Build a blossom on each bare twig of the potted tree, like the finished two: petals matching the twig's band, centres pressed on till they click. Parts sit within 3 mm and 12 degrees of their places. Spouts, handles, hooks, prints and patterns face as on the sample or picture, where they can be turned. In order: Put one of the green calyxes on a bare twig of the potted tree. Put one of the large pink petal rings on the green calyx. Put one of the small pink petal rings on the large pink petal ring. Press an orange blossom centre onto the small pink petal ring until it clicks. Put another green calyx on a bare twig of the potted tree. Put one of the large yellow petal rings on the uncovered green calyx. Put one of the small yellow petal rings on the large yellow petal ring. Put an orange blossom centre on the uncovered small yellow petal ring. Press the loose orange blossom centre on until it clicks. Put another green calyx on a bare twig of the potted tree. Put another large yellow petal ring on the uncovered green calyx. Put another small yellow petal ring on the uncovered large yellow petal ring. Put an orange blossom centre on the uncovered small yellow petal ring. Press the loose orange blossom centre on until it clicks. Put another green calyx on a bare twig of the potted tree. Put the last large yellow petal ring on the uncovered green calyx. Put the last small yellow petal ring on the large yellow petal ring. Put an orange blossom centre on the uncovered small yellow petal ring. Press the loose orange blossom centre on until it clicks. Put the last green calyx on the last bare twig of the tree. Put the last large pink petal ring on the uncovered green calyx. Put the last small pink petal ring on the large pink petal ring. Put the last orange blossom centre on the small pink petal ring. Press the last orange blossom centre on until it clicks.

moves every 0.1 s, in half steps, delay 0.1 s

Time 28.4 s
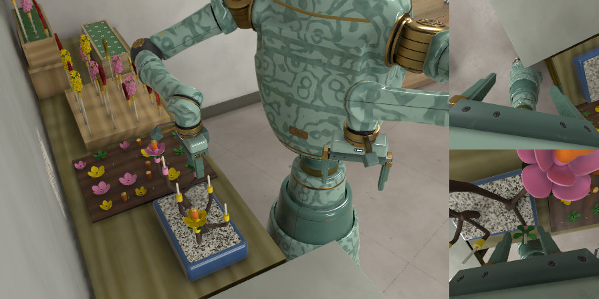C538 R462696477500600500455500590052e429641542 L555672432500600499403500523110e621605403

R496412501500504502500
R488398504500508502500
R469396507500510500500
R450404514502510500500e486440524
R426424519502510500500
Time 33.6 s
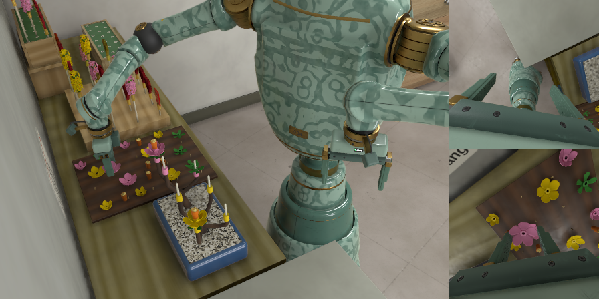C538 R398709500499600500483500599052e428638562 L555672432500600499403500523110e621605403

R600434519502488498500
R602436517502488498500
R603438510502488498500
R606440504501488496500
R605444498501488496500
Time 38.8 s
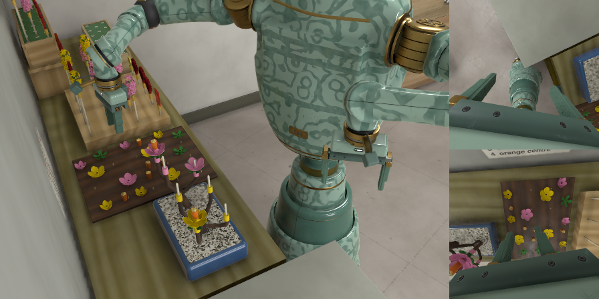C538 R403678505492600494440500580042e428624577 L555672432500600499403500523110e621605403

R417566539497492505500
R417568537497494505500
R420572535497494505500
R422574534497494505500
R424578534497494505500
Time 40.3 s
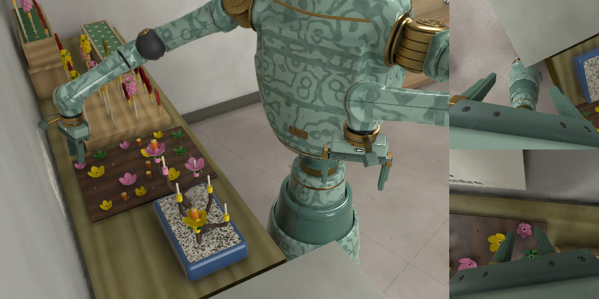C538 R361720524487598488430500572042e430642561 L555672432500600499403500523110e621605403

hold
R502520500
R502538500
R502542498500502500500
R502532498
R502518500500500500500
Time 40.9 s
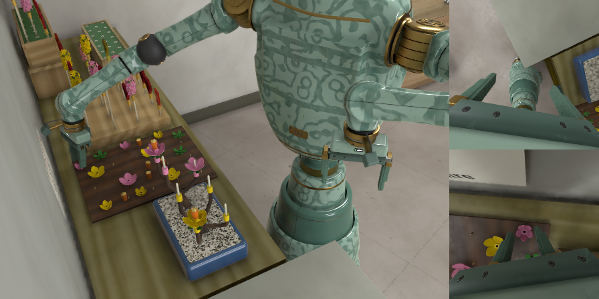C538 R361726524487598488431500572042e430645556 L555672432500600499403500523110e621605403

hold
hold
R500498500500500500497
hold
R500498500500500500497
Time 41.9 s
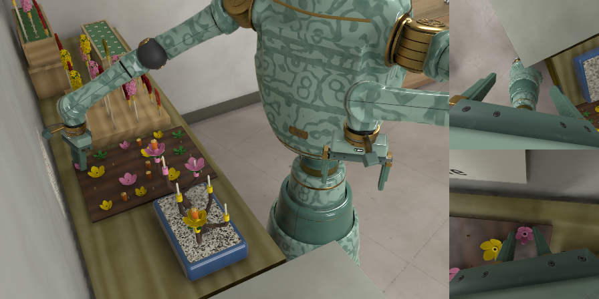C538 R361728524488598488430500572033e431646553 L555672432500600499403500523110e621605403

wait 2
R502472500500502500500
R510446498
R534430495500504500500
R563432488500506500500
R586434481500508498500
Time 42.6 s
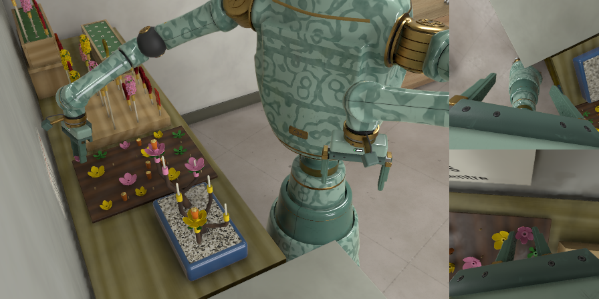C538 R365718523487598488432500574033e430642564 L555672432500600499403500523110e621605403

R598440477500508498500
R601444474500508498500
R601446474500508498500
R603448474499508496500
R603450472499508496500
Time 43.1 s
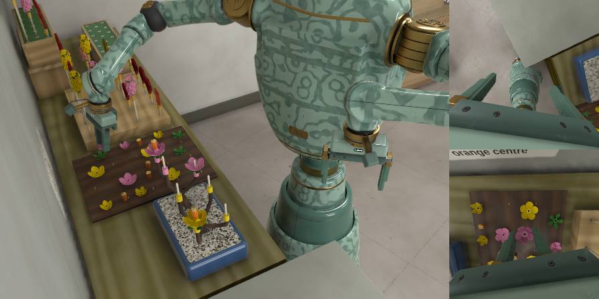C538 R390703516485598489438499578033e431629582 L555672432500600499403500523110e621605403

R602452468500508498500
R602454468500508498500
R604456466500506498500
R602456464500506498500
R601458460502508498500
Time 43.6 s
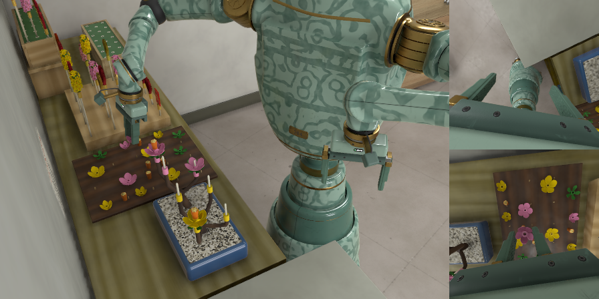C538 R416691508485598490443500582033e432625585 L555672432500600499403500523110e621605403

R601460458502508498500
R602464454500508500500
R602466450500508500500
R599470446500508498500
R594476441500508498500
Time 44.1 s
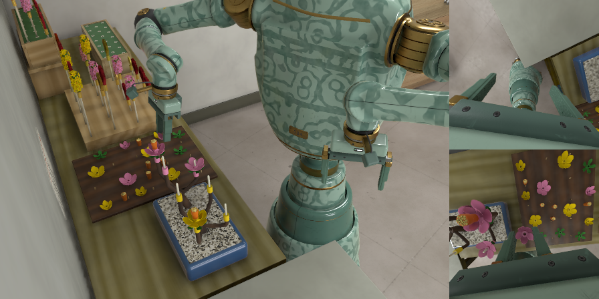C538 R442682497484598491450500586033e428632573 L555672432500600499403500523110e621605403

R583486435500508500500
R570496430502506500500
R549506436500506500500
R530512447
R514508470500504498500
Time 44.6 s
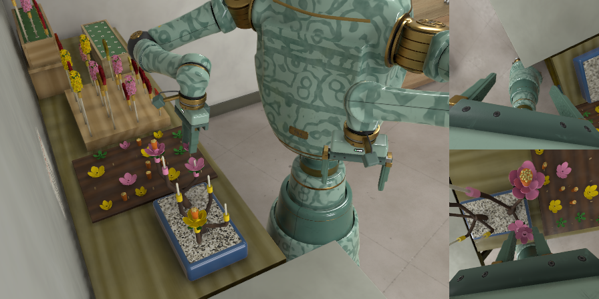C538 R459680480484598492455500589033e427637545 L555672432500600499403500523110e621605403

R504504489500502498500
hold
hold
R504508501
R507516503
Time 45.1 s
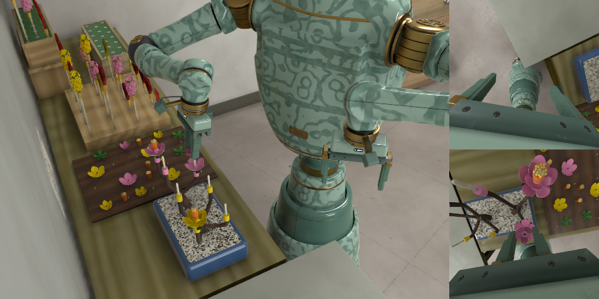C538 R460681477484598492456500590033e428638540 L555672432500600499403500523110e621605403

R505518503
R502514502
R500514500
R500512500
R500516500
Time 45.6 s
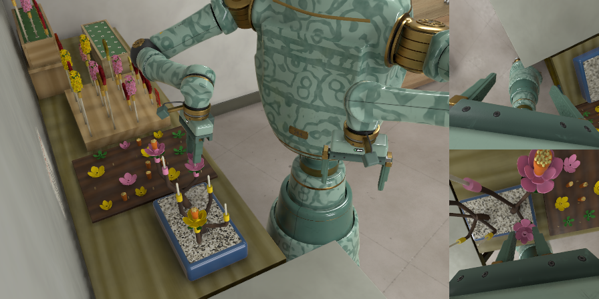C538 R461686478484598492456500590033e429641541 L555672432500600499403500523110e621605403

R502520500
R502520502
R500514502500500500509
R500508500
R500502500
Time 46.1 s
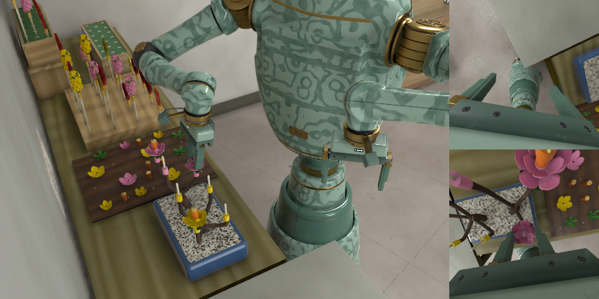C538 R461690478484598492456500590042e430644542 L555672432500600499403500523110e621605403

hold
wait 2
R498474502
R493448507500498498500
R474438526502496498500
R451444550503496495484e482458566
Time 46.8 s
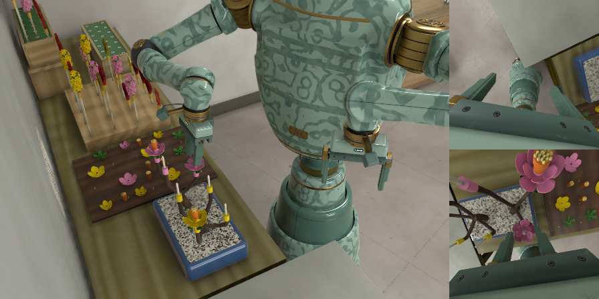C538 R461685478485599492455501589042e429640542 L555672432500600499403500523110e621605403

R433462565503496495500e488468593
R421482567503494495500e497476602
R417504563503494495500
R414518558503496495500
R413532550503496495500
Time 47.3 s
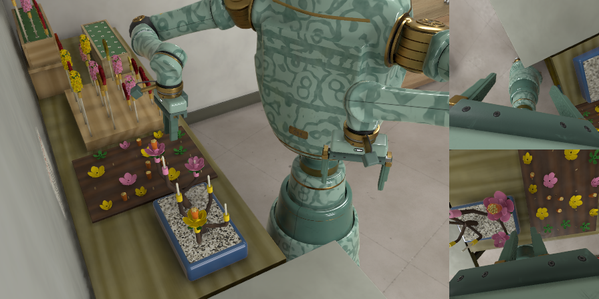C538 R444678493490599494451500587026e426632564 L555672432500600499403500523110e621605403

R413544540501496496500
R415556527501496496500
R421566512503494495500
R428576495504494497500
R436582481502494498500
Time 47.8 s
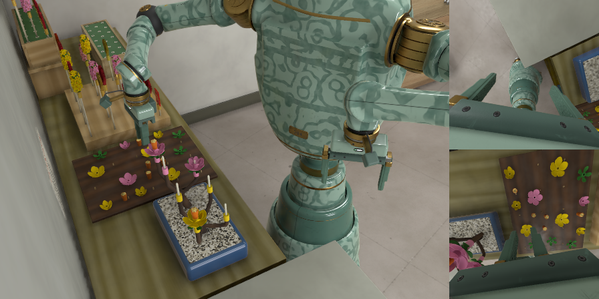C538 R421690502495600496448501585026e429631576 L555672432500600499403500523110e621605403

R446584466502496498500
R455584456503496495500
R464578449504496497500
R474570447502494498500
R483556454
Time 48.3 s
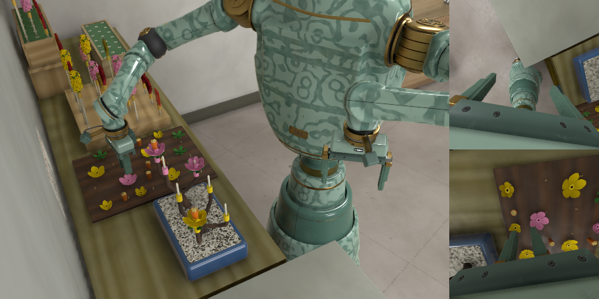C538 R407711494499600499445500583026e430644562 L555672432500600499403500523110e621605403

R490540463500498500500
R497520478
R502506490
hold
hold
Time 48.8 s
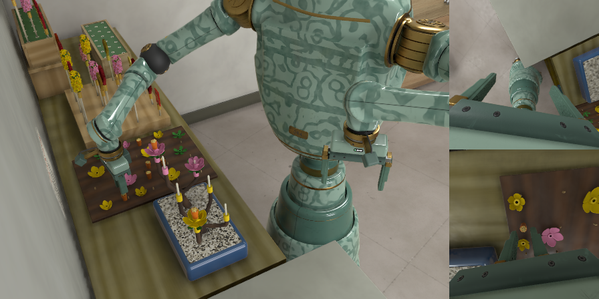C538 R404720487500600500443500582026e433650552 L555672432500600499403500523110e621605403

hold
hold
R500498498
hold
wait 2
R500518500
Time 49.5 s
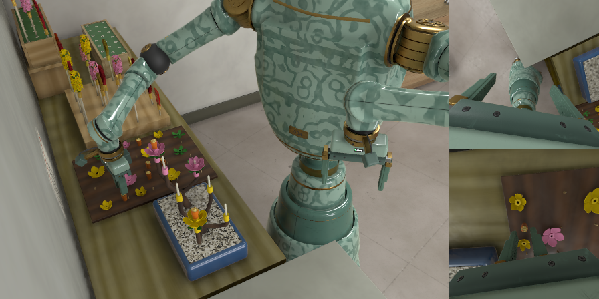C538 R404720486500600500443500582026e433650551 L555672432500600499403500523110e621605403

R500534500
R500538502
R500530502
R500518502
hold
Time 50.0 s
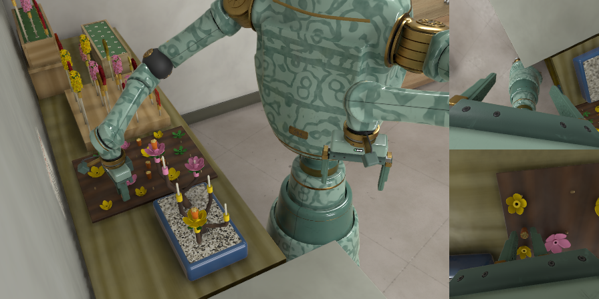C538 R404728486500600500443500582026e434653549 L555672432500600499403500523110e621605403

hold
R500498500500500500474
hold
hold
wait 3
R502472500
